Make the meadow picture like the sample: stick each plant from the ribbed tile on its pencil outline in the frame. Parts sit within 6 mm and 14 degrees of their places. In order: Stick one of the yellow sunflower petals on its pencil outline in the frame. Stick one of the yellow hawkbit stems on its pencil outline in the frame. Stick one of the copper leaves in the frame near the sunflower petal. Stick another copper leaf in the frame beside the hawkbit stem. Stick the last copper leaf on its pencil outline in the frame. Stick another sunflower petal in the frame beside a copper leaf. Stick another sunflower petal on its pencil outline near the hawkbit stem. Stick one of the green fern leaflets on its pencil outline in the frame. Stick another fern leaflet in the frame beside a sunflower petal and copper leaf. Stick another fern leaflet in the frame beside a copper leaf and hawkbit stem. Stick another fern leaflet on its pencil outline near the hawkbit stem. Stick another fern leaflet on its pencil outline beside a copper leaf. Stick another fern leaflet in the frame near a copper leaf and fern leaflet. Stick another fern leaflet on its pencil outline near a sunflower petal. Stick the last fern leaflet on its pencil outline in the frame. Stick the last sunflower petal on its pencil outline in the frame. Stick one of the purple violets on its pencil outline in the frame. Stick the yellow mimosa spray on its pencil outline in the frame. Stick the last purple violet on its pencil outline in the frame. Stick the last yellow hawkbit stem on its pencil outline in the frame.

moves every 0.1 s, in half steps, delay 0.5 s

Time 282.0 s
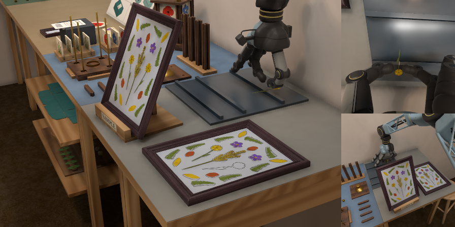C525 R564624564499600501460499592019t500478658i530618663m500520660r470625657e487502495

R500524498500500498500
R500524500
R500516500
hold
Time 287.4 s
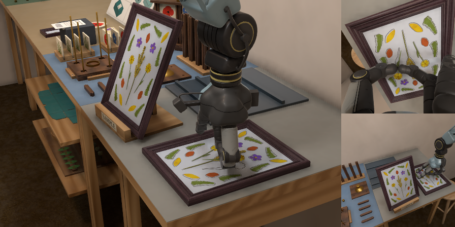C525 R525627472500600505490495599001t500486657i530617664m500510660r470618663e466466433

R500516498
R500510500500498500500
hold
hold
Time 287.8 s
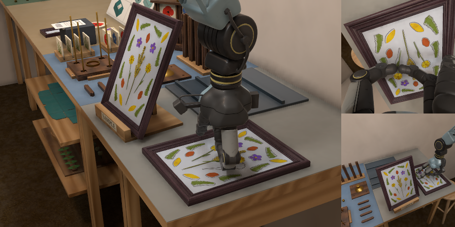C525 R525628472500600505490495599001t500486657i530617664m500510660r470618663e466467433

hold
R500502500i500502499
Ri500501500m500499500
R500498500t500499500m500501500
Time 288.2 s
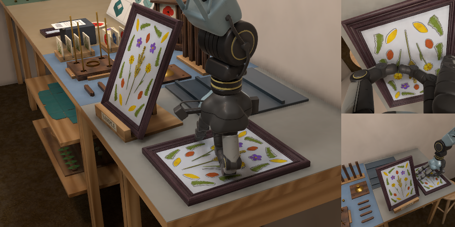C525 R525631472499600505487495599001t500486657i530617664m500510660r470618663e467469433

R498492502
R498494511502500500500t500498500m500502500
R500498520t500495500i500504496m500506500r500504497
R500500524504500499500t500493500i500506495m500508500r500505496
R500500524t500495500i500505496r500505496
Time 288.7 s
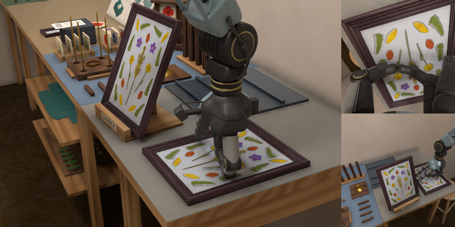C525 R525631472499600505487495599001t500486657i530618663m500510660r470618663e467469433

R501506514i500508493r500504497
R501510506i500505496
hold
Rt500499501
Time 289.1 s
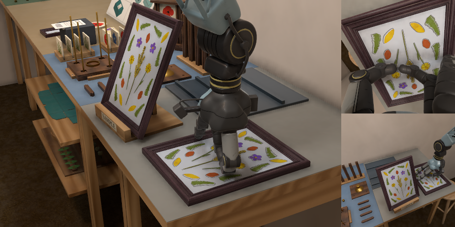C525 R525630475499600506487494599008t500482658i530616664m500514660r470620661e467468434

Ri500501499
Rt500499502
Rt500497502m500502500
R500494500t500492502m500506500e496504487
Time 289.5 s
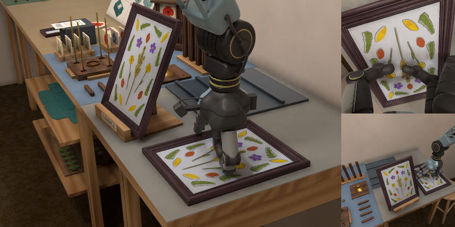C525 R525631477500600507487493599016t500479657i530623658m500519660r470625657e468469435

R498484500t500487502m500509500e491496485
R495464497t500487500m500511500e482478493
R489446496m500509500
R472434491498500500500t500496499
R454430484496500501500t500499500
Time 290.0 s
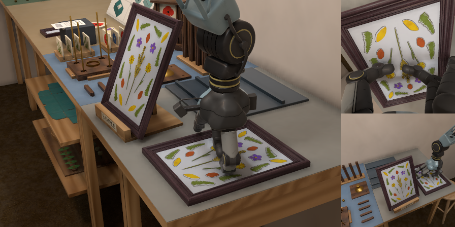C525 R525630478500600507487493599021t500477658i530624657m500521660r470625657e468469434

R439438479496500501500
R429450476496500501500
R422462472494500501500
R419472470494500501500
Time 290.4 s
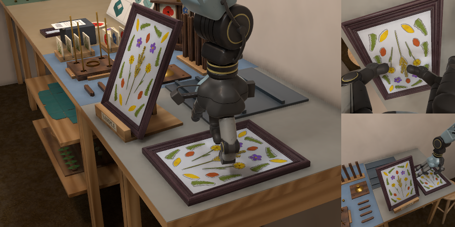C525 R522620477500600507487493599044t500465657i530624657m500532660r470625657e462461433

R420478472496500501500
R422480472496500501500e451460499
R436480475e457466498
R454480482498500502500e465474500
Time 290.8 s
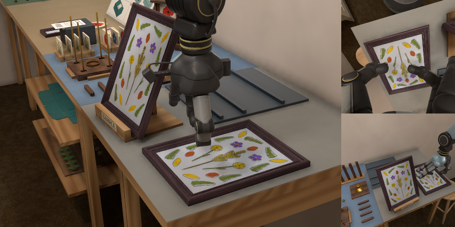C525 R507609471501600503487497599045t500465658i530624657m500533660r470625657e449446434

R474484493e475484498
R489490496
R498494498
hold
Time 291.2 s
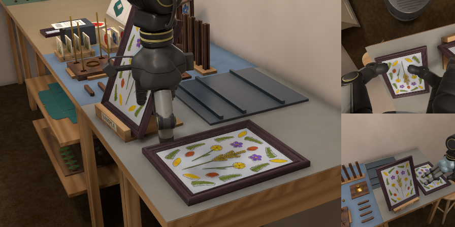C525 R491604465501600500487500599045t500465658i530624657m500533660r470625657e438436435

hold
hold
hold
hold
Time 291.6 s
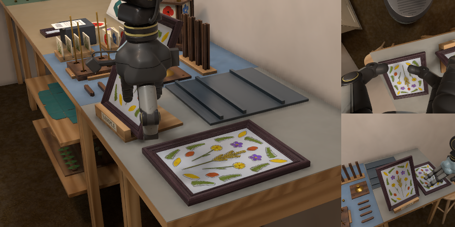C525 R487601463500600500487500599045t500465658i530624657m500533660r470625657e434434435

hold
hold
hold
hold
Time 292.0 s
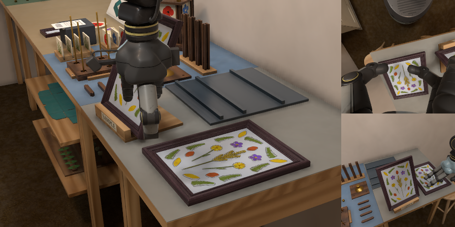C525 R488601464500600500487500599045t500465658i530624657m500533660r470625657e434434434

hold
hold
hold
hold
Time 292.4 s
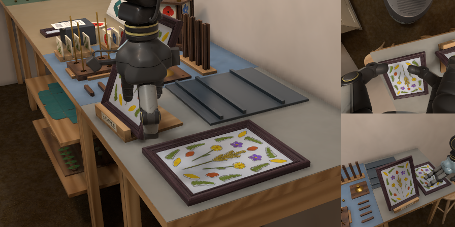C525 R488601464500600500487500599045t500465658i530624657m500533660r470625657e434434434

done
